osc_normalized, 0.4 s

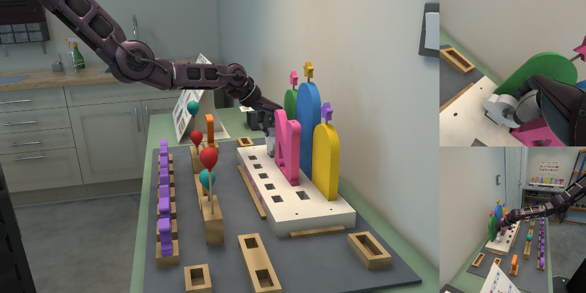R 606 -299 116, 8 -4 -100, 90 -43 9, 8, tips 13 25 104, 13 52 106, 6 38 53, -8 36 47, -19 35 43. Base. Camera -62 -1059 463, 51 79 -36, 83 -56 -6

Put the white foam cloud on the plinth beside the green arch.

[0.002, -0.007, -0.056, 0.000, 0.000, 0.000, 1.00, 0.000, 0.000, 0.000, 0.000, 0.000, 0.000, 0.000, 0.000, 0.000, 0.000, 0.000, 0.000, 0.000, 0.000, 0.000, 0.000, 0.000, 0.000]
